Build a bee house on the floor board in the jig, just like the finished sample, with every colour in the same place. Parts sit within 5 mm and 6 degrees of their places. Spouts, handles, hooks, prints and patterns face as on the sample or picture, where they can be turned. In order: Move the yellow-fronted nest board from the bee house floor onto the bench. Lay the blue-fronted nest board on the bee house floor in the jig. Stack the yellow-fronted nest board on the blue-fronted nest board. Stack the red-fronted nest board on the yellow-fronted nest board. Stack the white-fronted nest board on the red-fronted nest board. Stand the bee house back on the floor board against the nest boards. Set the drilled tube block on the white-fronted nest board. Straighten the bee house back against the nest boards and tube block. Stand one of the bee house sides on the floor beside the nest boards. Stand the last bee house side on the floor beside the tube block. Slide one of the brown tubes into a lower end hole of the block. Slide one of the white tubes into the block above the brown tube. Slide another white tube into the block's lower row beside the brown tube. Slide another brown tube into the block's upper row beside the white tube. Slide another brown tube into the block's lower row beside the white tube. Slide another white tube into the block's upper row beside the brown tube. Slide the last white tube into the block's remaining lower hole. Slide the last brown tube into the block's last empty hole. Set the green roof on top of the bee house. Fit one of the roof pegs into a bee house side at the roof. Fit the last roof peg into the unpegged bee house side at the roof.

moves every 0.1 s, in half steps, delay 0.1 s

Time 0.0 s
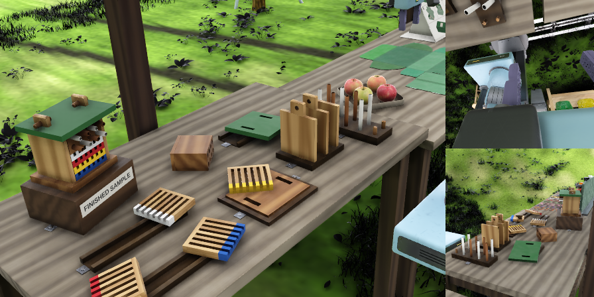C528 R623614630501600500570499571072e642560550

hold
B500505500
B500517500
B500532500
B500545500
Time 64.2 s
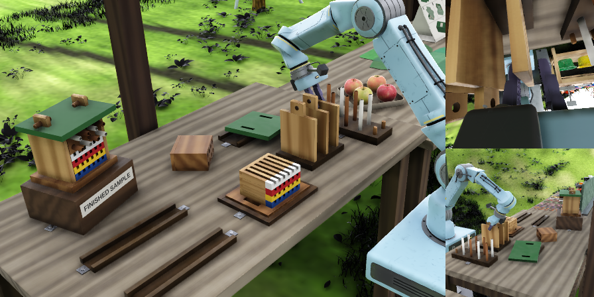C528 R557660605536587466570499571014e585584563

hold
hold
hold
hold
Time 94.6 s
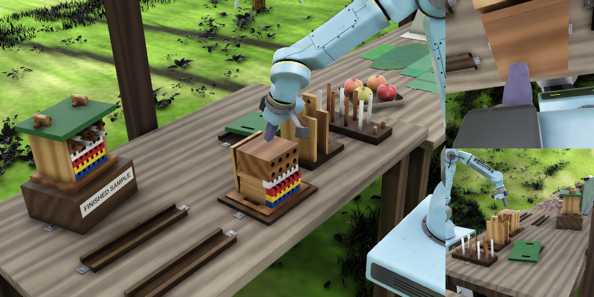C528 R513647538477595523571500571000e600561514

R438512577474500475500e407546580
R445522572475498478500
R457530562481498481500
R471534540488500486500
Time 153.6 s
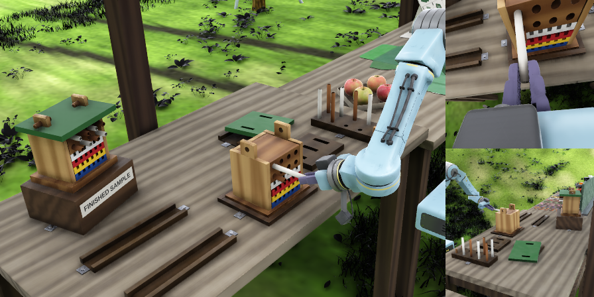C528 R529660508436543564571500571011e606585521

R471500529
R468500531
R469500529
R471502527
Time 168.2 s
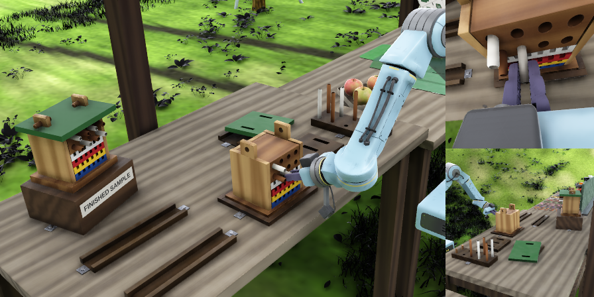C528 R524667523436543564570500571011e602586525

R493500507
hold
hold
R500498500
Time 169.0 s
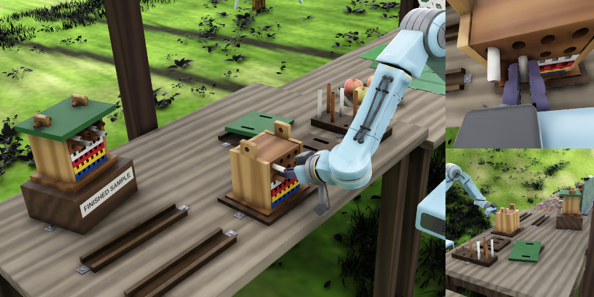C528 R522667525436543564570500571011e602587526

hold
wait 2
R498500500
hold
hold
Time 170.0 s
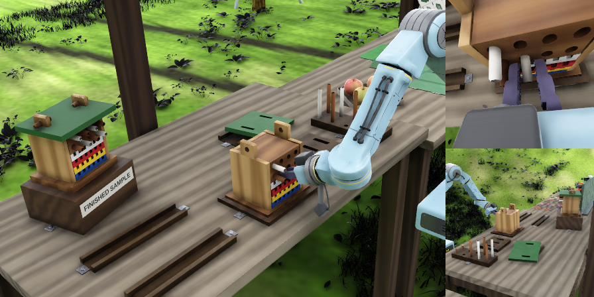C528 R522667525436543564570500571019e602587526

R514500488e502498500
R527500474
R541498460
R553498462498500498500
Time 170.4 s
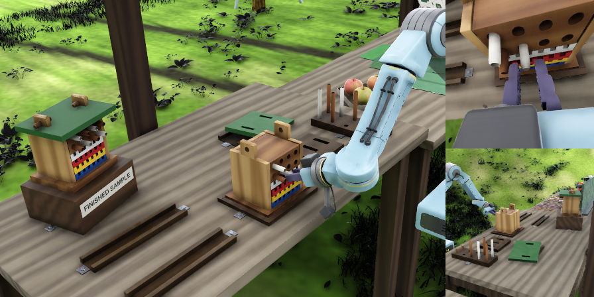C528 R526667521436543564570500571019e602586525

R559492474495500495500
R562482507490500488500
R562476539483500483500
R559472569479500480500
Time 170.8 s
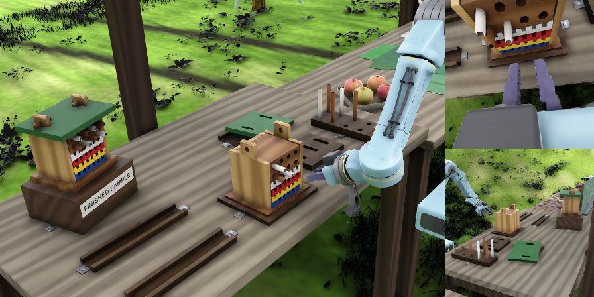C528 R540663520440553560570500571019e612577529

R555470582477500478500
R548472587476500476500
R543476593476502476500
R539480594476502474500
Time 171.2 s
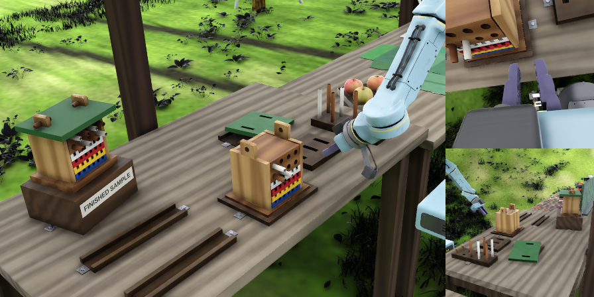C528 R551657539451572549570500571019e628566546

R539480594474500473500
R537482594474500475500
R535486591476500476500
R534490587478500476500
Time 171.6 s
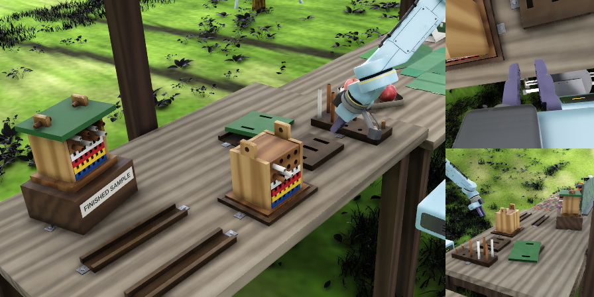C528 R559654557464586536570500571019e640561553

R533490589476500476500
R537494592476500476500
R539496592474500473500
R543498595474500473500
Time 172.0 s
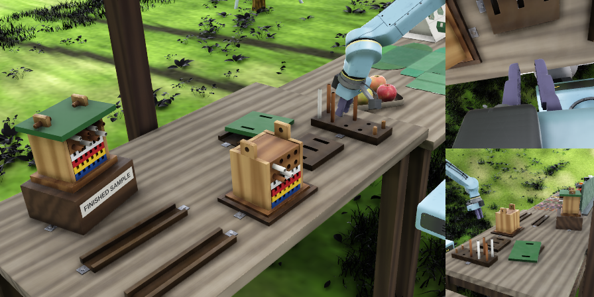C528 R567652577481596519571500571019e646560560

R543500593474498473500
R543502593474498473500
R543504593474500473500
R544508597474500473500
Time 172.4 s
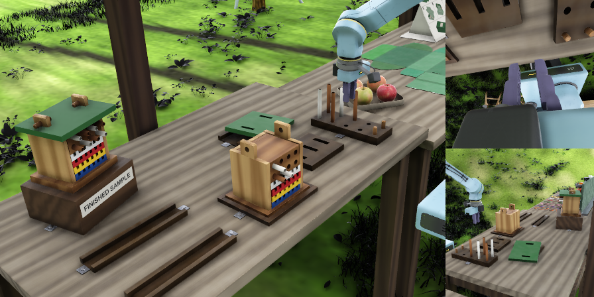C528 R576652598501600499571500571019e644562571

R545508595474498475500e478530579
R541510592476498476500e480536584
R539512594476500476500
R531516582479500478500
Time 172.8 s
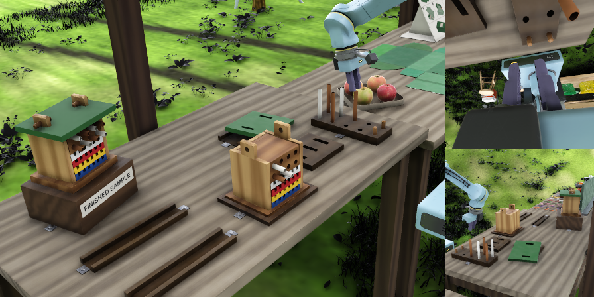C528 R586654619520596480570500571019e640569587

R523520565485500483500
R514520539492500488500
R505518519497500495500
R501510506
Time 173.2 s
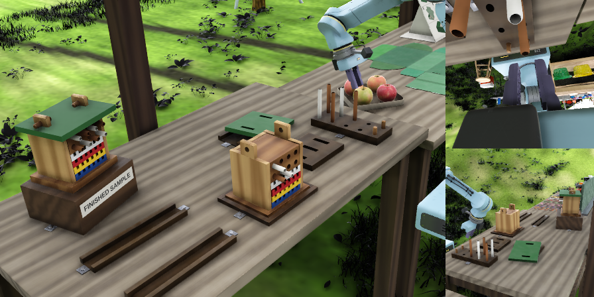C528 R591658631530591470571500571019e635577601

R502504502500500500500
hold
hold
R498504500
R498508500
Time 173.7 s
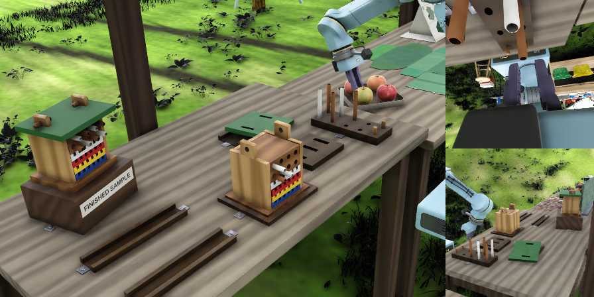C528 R591659631530591470571500571019e634578602

R498516500500500498500
R498522500
R498526502
R500526502
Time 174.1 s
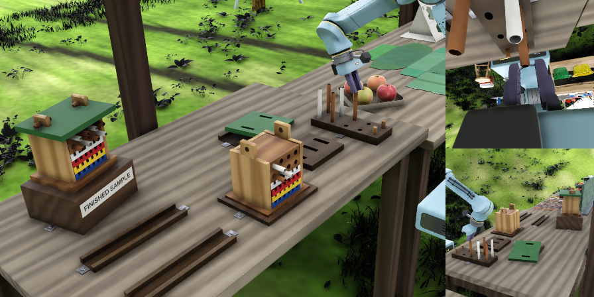C528 R590663631531590470571499571019e633579603

R500520500
R500512500
hold
hold
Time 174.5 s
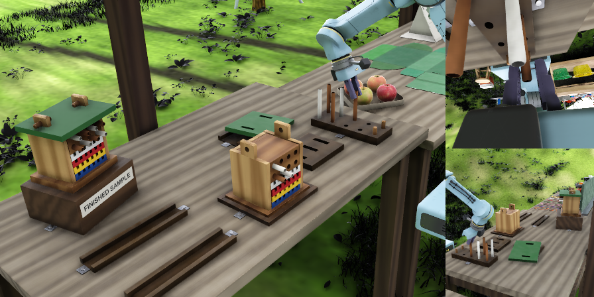C528 R590667631531590470571499571019e632580604

R500500500500500500490
hold
hold
hold
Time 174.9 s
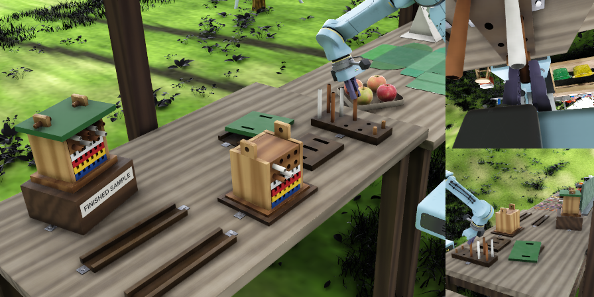C528 R590667632531590470571499571011e632580604

hold
R500500500500500500497
hold
hold
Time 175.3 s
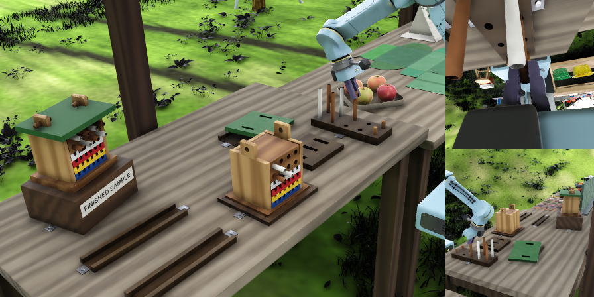C528 R590667632531590470571499571011e632580604

R500494500
R500484500
R500464498
R497448493502500502500
R490446476505500505500
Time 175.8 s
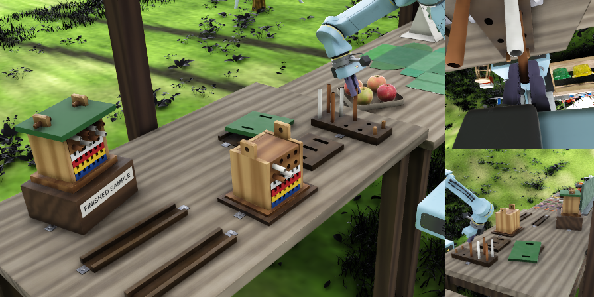C528 R590663631531590470571499571011e633579603

R482450452507500507500
R474462427512500512500
R468476411515500517500
R466482401517500519500
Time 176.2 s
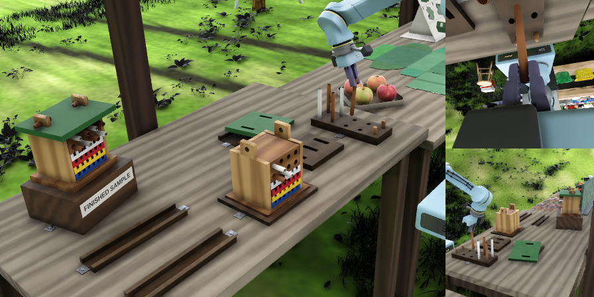C528 R587653622525594476571499571011e637572593

R468486401519500518500
R469488399521500520500
R470490400521500522500
R473492398521500522500
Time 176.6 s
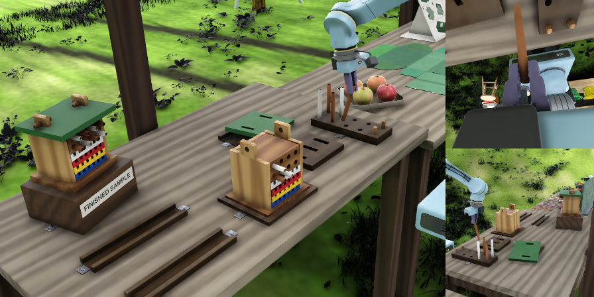C528 R579649600511599490571499571011e642564576

R475492396523500522500
R479494397524500524500
R481496399524500524500
R481498397524500524500
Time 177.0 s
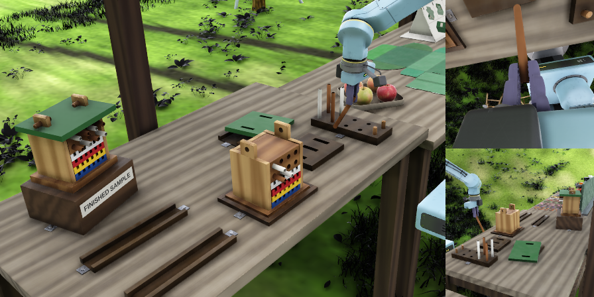C528 R573648578494600508570499571011e649560561

R483500396524500526500
R485502398524500526500
R484504402524500524500
R482508402526500527500
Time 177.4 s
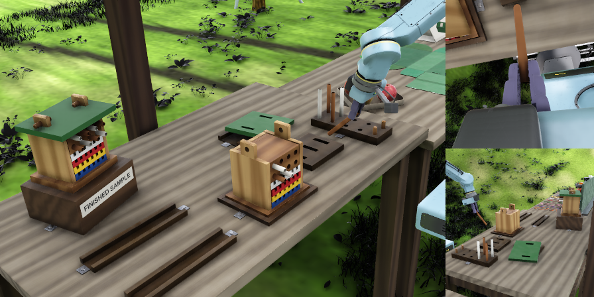C528 R569647555475593526570499571011e652559553

R482510402526500527500
R476514403526500527500
R469516407526500529500
R463520406526500529500
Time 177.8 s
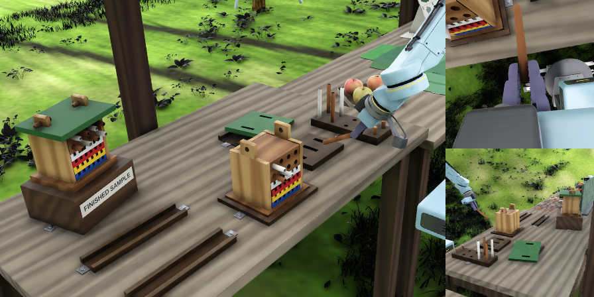C528 R565649533458580543570499571011e642561548

R457522407526500529500
R450528412526500527500
R449530418526500527500
R448526434522500524500
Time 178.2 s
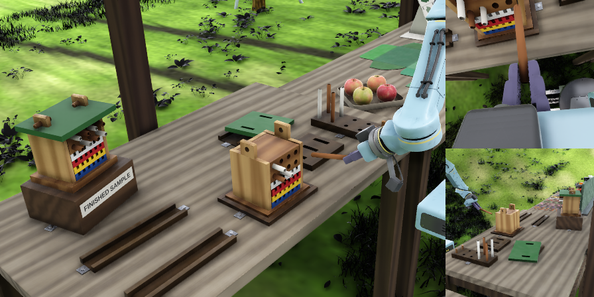C528 R556655513443560556570500571011e622570534

R453520453517500517500
R465512478510500510500
R479506492505498505500
R489502502
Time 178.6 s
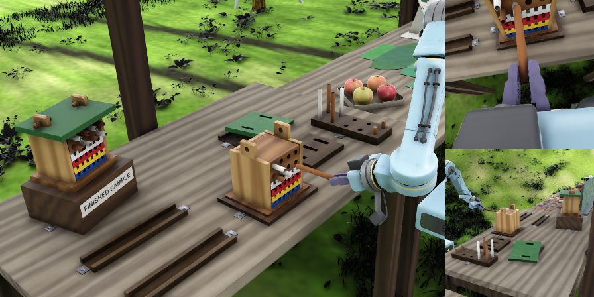C528 R546659502437544564571500571011e611581520

hold
hold
hold
hold
R497500504
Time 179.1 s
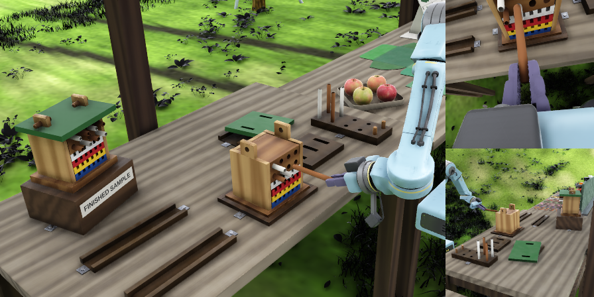C528 R545660502436543563570500571011e611582520

R493498507
R487498514
R483500517
R478500521
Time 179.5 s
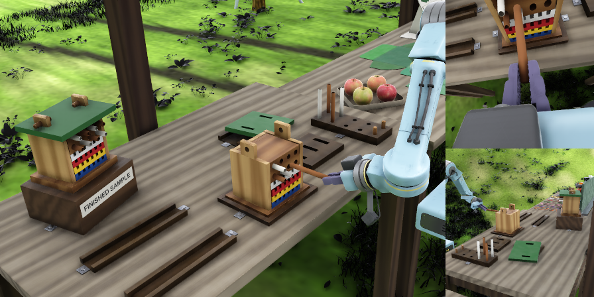C528 R543659504436543564570500571011e610581521

R479500519
R483500517
R485500514500500502500
R488500510e490504510
